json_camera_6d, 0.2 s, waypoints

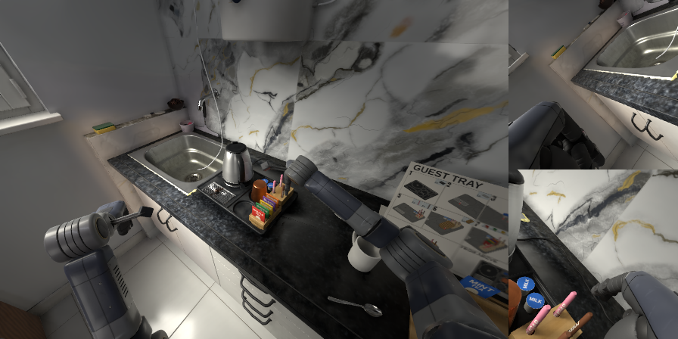R 136 44 725, -1 62 78, 21 -76 61, 96, tips 15 -11 123, 24 104 125, 6 105 125, -10 41 65, -22 40 58. L -382 169 548, -12 64 76, 48 71 -52, 0, tips 21 -44 80, 17 -48 125, 6 -44 74, -10 -40 66, -22 -39 60. Base. Camera 1473, 0 -80 -61
{"right": {"position": [0.136, 0.044, 0.725], "rotation": [-0.977, -0.174, 0.127, 0.215, -0.763, 0.610], "gripper": 0.096, "thumb": [0.015, -0.011, 0.123], "index": [0.024, 0.104, 0.125], "middle": [0.006, 0.105, 0.125], "ring": [-0.010, 0.041, 0.065], "little": [-0.022, 0.040, 0.058]}, "left": {"position": [-0.382, 0.169, 0.548], "rotation": [0.869, -0.301, 0.391, 0.479, 0.707, -0.520], "gripper": 0.000, "thumb": [0.021, -0.044, 0.080], "index": [0.017, -0.048, 0.125], "middle": [0.006, -0.044, 0.074], "ring": [-0.010, -0.040, 0.066], "little": [-0.022, -0.039, 0.060]}, "base": [0.000, 0.000, 0.000]}

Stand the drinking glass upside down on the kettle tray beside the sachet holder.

{"right": {"position": [0.186, 0.058, 0.707], "rotation": [-0.940, -0.280, 0.193, 0.340, -0.795, 0.503], "gripper": 0.096, "thumb": [0.015, -0.012, 0.124], "index": [0.024, 0.105, 0.125], "middle": [0.006, 0.106, 0.125], "ring": [-0.010, 0.040, 0.066], "little": [-0.022, 0.040, 0.058]}, "left": {"position": [-0.383, 0.170, 0.548], "rotation": [0.869, -0.300, 0.392, 0.479, 0.707, -0.520], "gripper": 0.000, "thumb": [0.021, -0.044, 0.080], "index": [0.017, -0.048, 0.125], "middle": [0.006, -0.044, 0.074], "ring": [-0.010, -0.040, 0.067], "little": [-0.022, -0.039, 0.060]}, "base": [0.000, 0.000, 0.000]}
